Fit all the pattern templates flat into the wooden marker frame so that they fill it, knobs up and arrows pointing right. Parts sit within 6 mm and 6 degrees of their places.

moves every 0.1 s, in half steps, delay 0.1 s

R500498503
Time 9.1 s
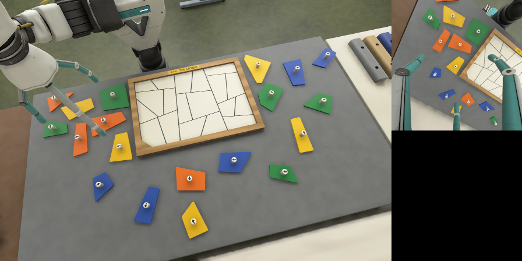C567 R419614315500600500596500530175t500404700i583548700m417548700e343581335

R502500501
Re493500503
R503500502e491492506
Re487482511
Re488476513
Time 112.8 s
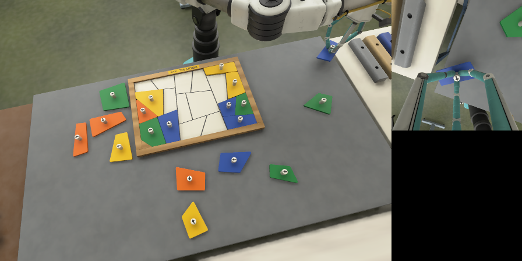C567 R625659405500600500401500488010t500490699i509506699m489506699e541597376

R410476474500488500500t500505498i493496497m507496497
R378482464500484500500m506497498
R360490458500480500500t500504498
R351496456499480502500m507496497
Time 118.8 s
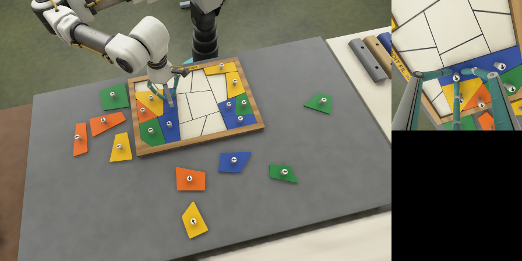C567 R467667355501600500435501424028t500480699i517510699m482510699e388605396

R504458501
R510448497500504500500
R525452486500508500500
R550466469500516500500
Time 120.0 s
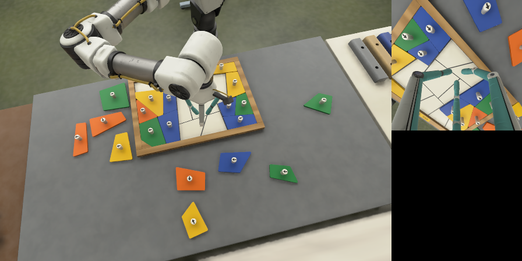C567 R503658329500600501410501457028t500479699i518510699m482510699e423605360

R620498419497540500500
R621498418497538500500
R621498418496538499500
R621496418496538499500
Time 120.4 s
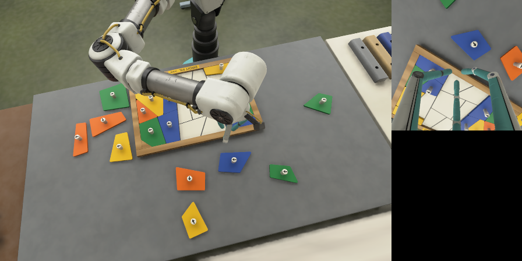C567 R524658314500600501402500479028t500479699i518510699m482510699e446605350

R620496419497540498500
R620496416498540499500
R620498416497538500500
R620500416497538500500
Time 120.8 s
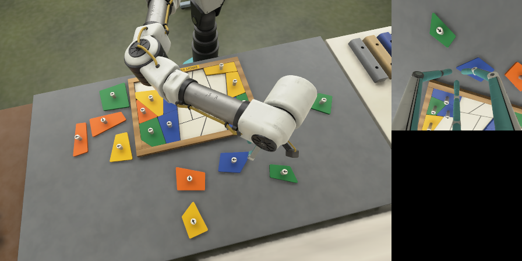C567 R545658299500600502400500502028t500479699i518510699m482510699e471603346

R612504423496536499500
R597512434496532499500
R571518450496524499500
R543518472496514499500
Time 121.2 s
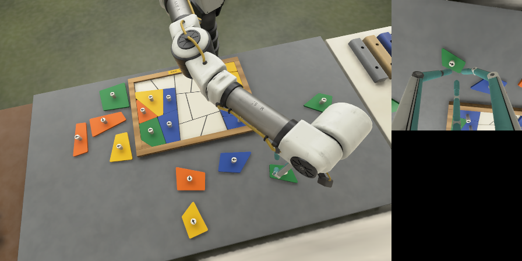C567 R562660287500600502402499522028t500479699i518510699m482510699e501599351

R518514486
R505506496496502499500
R499502502
hold
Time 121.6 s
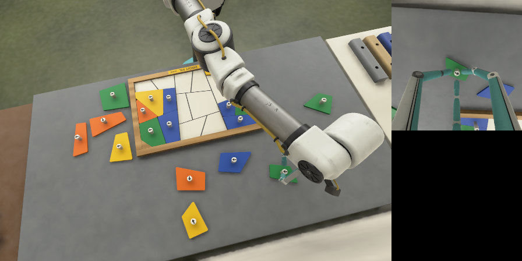C567 R565662285500600500403500524028t500479699i518510699m482510699e506599353

hold
hold
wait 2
R497496508
hold
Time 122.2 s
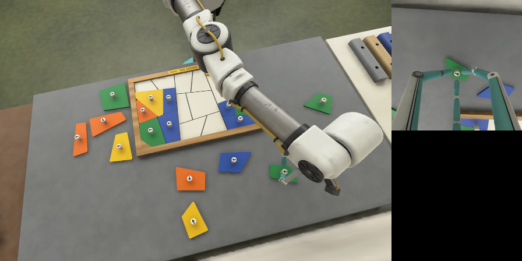C567 R565662285500600500403500524028t500479699i518510699m482510699e505599352

hold
hold
hold
R500514507
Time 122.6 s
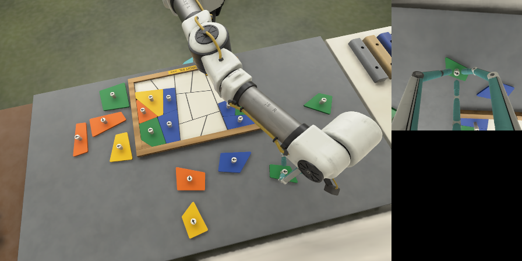C567 R564662285500600500403500524028t500479699i518510699m482510699e504599352

R500530507
R500540507
R499534504t500502500i498499500m502499500
R499520504t500508500i493496500m507496500
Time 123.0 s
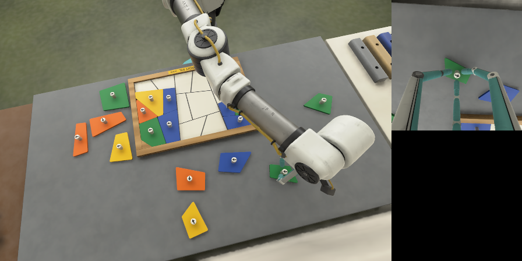C567 R565668285500600500403500524028t500480699i517510699m482510699e503602351

R499510504500500500500t500502500i498499500m502499500
Rt500506498i492496497m508496497
Rt500503500i498499500m502499500
R498492506i497498501m503499501
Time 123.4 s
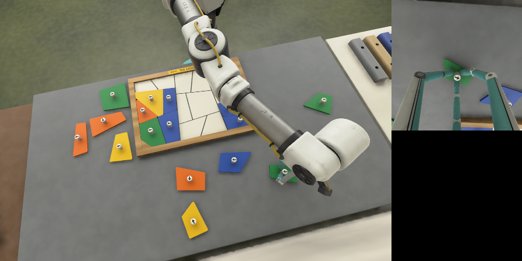C567 R565669285500600500403500524013t500486698i510506698m489506698e504603351

R498486506t500497501m501499502
R499472504t500501499i499499499m501499499
R499460504t500505498i494496497m506496497
R499454504
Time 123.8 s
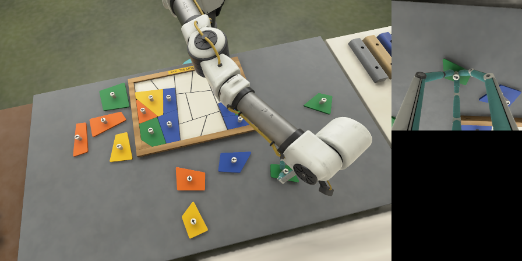C567 R565666285500600500403500524012t500487699i510506699m490506699e504601352

R498456506
R498466506t500505499i495497498m505497498
R500476507
hold
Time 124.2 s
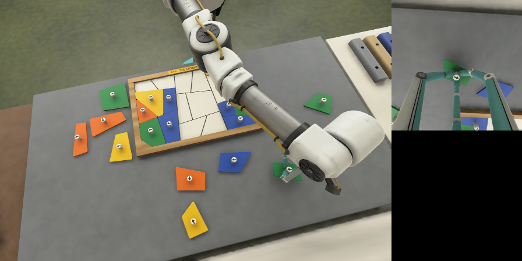C567 R565660285500600500403500524010t500488699i509506698m490506698e505598352

hold
hold
R490490510
R476482520500498500500
R450476538500496500500
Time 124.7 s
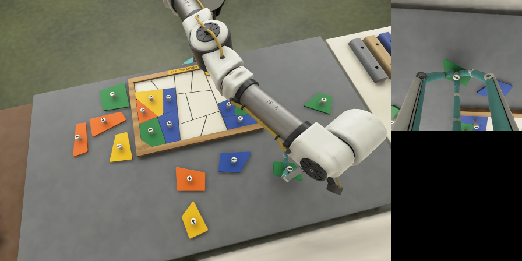C567 R564659286500600500403500524010t500488699i509506698m490506698e502598351

R424474556500494500500
R400482573500492500500
R382488585503492500500
R374496592503492500500
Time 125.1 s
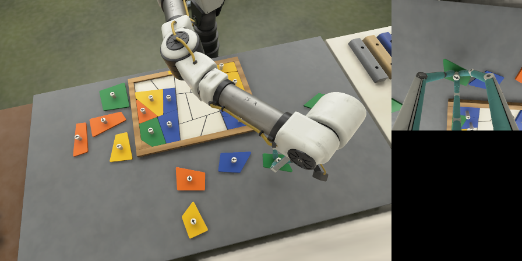C567 R552656295500600499402500521010t500488699i509506698m490506698e476601346

R371496592503492500500e337516510
R373498593502490501500
R373498593503490502500
R373498593504490501500
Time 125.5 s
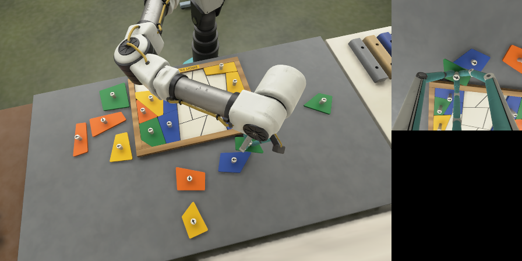C567 R530656310500600498401500516010t500488699i509506698m490506698e448603349

R373498593504490501500
R373496593503490500500
R373496593502490501500
R373496593502490501500
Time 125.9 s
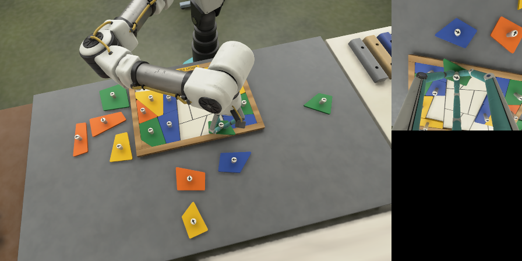C567 R508656325501600499400501510010t500488699i509506698m490506698e425605359

R371496592503490502500
R371498592503492502500
R374498592504492501500
R374498592503490500500
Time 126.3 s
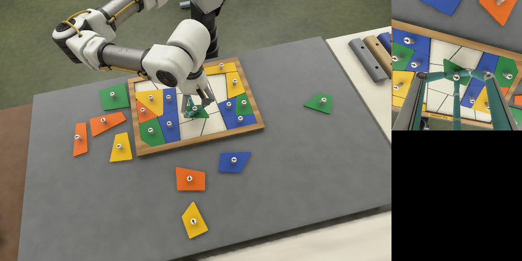C567 R486656341500600499400500504010t500488699i509506698m490506698e404605375

R374496592502490501500e391498636
R374496592502490501500e400504648
R376496593502490501500
R378498590502492501500
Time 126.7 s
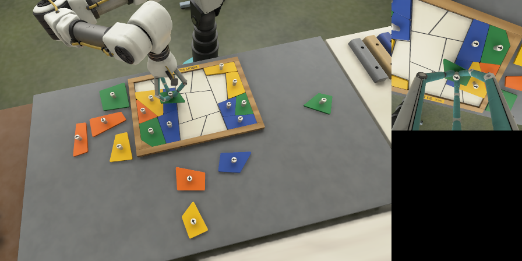C567 R464656356500600499400500498010t500488699i509506698m490506698e386605400

R382500588502492501500t500505498i495497498m505498498e436478681
R400506573502492501500e455460668
R422512557
R454522536502496501500
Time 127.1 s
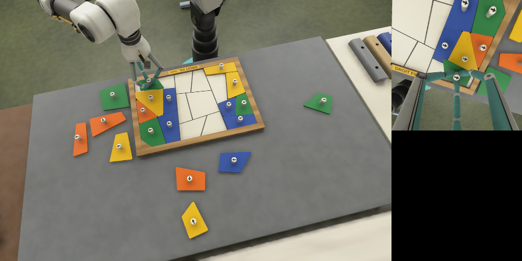C567 R445657370500600500400500494010t500488698i509507698m491506698e377601428

R478530516
R494528505
R499520502
hold
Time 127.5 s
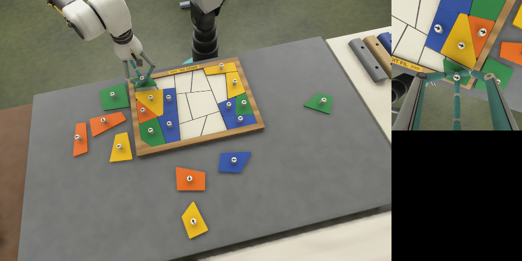C567 R441661373500600500400500492010t500488698i509507698m491507698e377600433

R500502503
hold
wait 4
R503498500
hold
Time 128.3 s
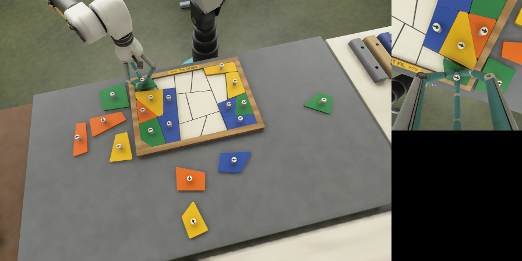C567 R441662373500600500400500493010t500488698i509507698m491507698e377600433

hold
hold
hold
R503500502497500500500
R505504504496500499500
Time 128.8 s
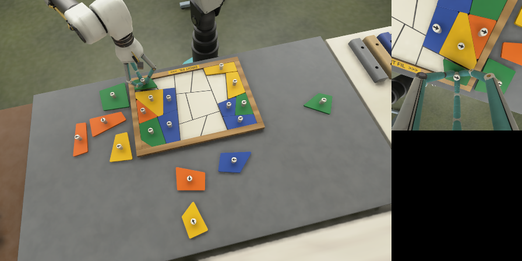C567 R441663372500600500400500492010t500488698i509507698m491507698e377600433

R505506504
R503506502
R502506501i494497498m505498499
R502508501
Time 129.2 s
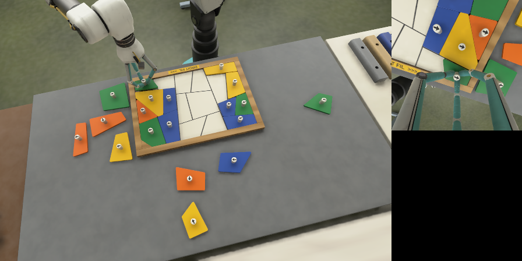C567 R441664372500600499400500493010t500488698i509507698m491507698e377600434

R500510503
R500508503
R498506503
R496502502
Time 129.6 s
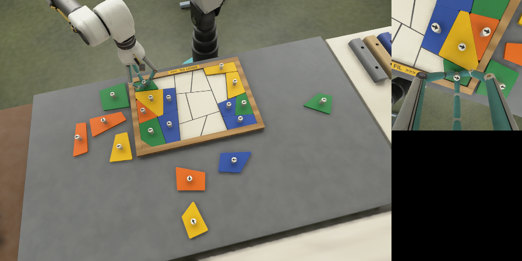C567 R441666372500600499400500492010t500489698i509507699m491507699e377600434

R494500501
Rt500503499i496497498m504498498
Rt500501500i499499500m501499500
R499500502t500499500i501500500m499500500
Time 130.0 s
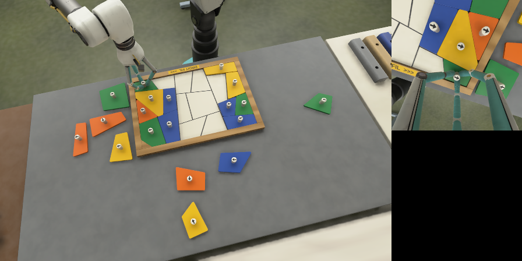C567 R441666372500600499400500492011t500488698i510507699m490507699e377600435

Rt500499500i501501500m499501500
Rt500498500i502501500m498501500
R500498503t500498500i502501500m498502500
Rt500494500i505503500m495503500
Ri505502500m495502500
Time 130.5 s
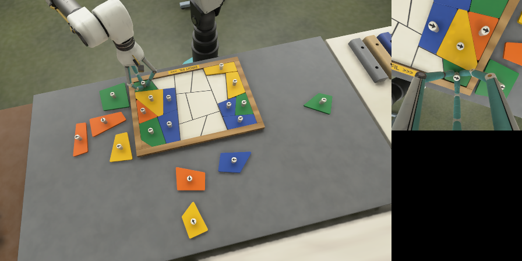C567 R440667372500600499400500493016t500486699i512508699m488509699e377600435

Rt500495501i505502501m495501501
R500492503
R500476503
R499458502i501500500e501502496
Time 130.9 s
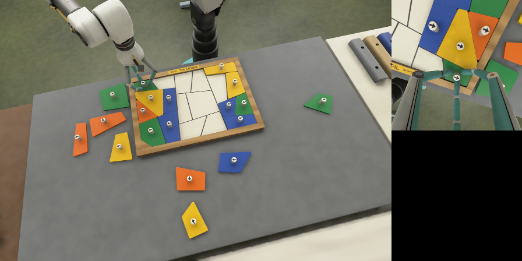C567 R440666372500600499400500492028t500480699i517511700m482510700e377600435

R495446496e500502493
R486448485500498500500e501504488
R469466465500494500500
R449482441500490500500
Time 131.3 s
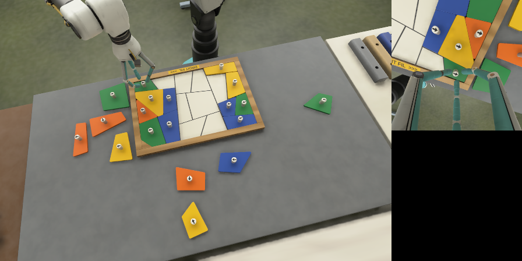C567 R439658370500600499400500492028t500479699i518511699m482510700e377600433

R429494421502486501500
R418498409502484501500e503502472
R413498405499482502500e506502465
R413498402499482502500e506508457
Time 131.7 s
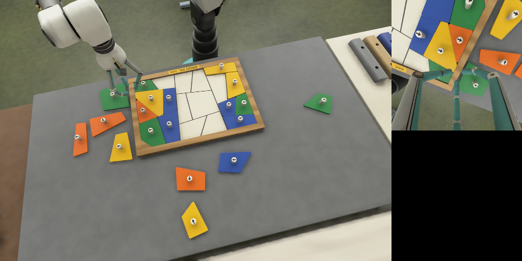C567 R427657357501600500401501484028t500479699i518511699m482510700e377600429

R413498402499482502500
R416502407499482502500
R429512421499484502500
R445518440499488502500
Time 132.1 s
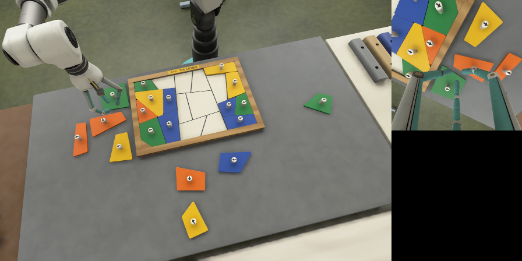C567 R412658340501600501404501473028t500479699i518511699m482510700e379600421

R467520464
R483514483
R495506496
R499500502
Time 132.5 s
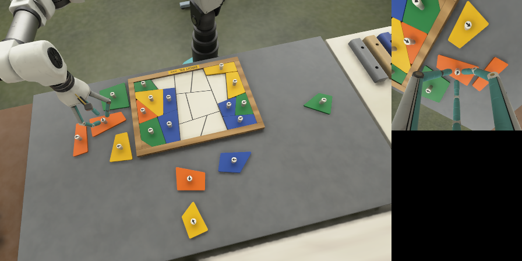C567 R406661333500600501405501470028t500479699i518511699m482510700e379600418

hold
hold
R502514504e499510502
R502530504
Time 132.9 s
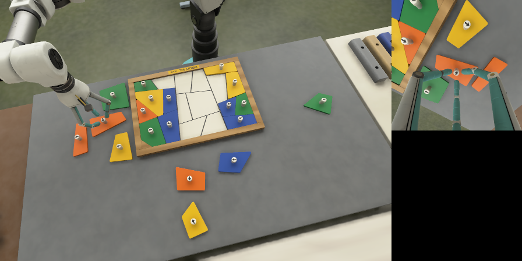C567 R406662333500600500405500470028t500479699i518511699m482510700e379600419

R502538504
R503534502t500503500i498498500m503498500
R502522504t500505500i496497500m505497500
R500512503497500500500t500505500m505497500
